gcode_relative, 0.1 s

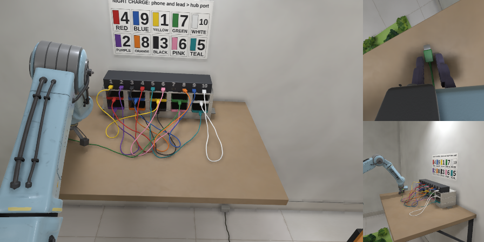R 545 418 15, -7 55 -83, 99 13 0, 23. Camera 15 -242 609, 78 27 -56, 36 -93 5

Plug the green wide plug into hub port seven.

G91 G1 X0.0 Y0.0 Z0.0 A0.0 B0.0 C0.0 S0.0
